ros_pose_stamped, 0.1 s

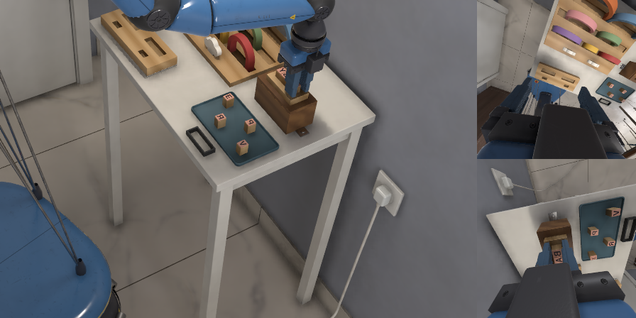R 530 -458 102, 0 0 -100, -97 24 0, 23. L 530 -41 255, 0 0 -100, 0 -100 0, 94. Base. Camera -508 -1109 1243, 53 39 -75, 68 -73 9
right_pose: {position: {x: 0.5301, y: -0.4581, z: 0.1018}, orientation: {x: -0.615, y: 0.788, z: 0.002, w: 0.001}}
right_gripper: {position: 0.0229}
left_pose: {position: {x: 0.5300, y: -0.0409, z: 0.2550}, orientation: {x: -1.000, y: 0.000, z: 0.000, w: 0.000}}
left_gripper: {position: 0.0940}
base: {forward: 0.0000, left: 0.0000, turn_left: 0.000}

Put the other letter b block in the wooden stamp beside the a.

right_pose: {position: {x: 0.5303, y: -0.4582, z: 0.1006}, orientation: {x: -0.615, y: 0.788, z: 0.002, w: 0.001}}
right_gripper: {position: 0.0322}
left_pose: {position: {x: 0.5304, y: -0.0412, z: 0.2549}, orientation: {x: -1.000, y: 0.000, z: 0.000, w: 0.000}}
base: {forward: 0.0001, left: 0.0000, turn_left: 0.000}
